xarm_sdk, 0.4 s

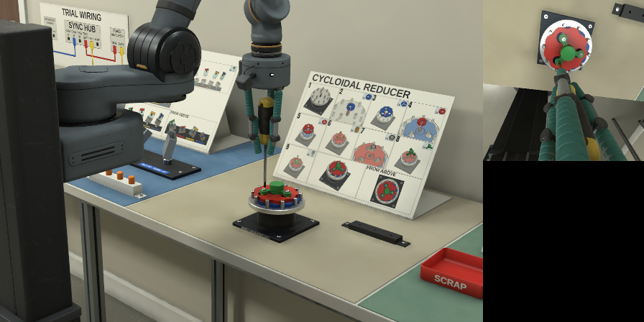R 457 -98 188, 0 -1 -100, 81 -58 1, 26. Base. Camera -650 -1079 655, 69 65 -32, 69 -72 1
arm.set_servo_cartesian([457.3, -98.1, 187.7, 179.5, 0.2, 54.3])
arm.set_gripper_position(171)
base.move(0.0, 0.0, 0.0)

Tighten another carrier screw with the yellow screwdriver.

arm.set_servo_cartesian([461.8, -98.9, 187.3, 180.0, 0.6, 109.0])
arm.set_gripper_position(0)
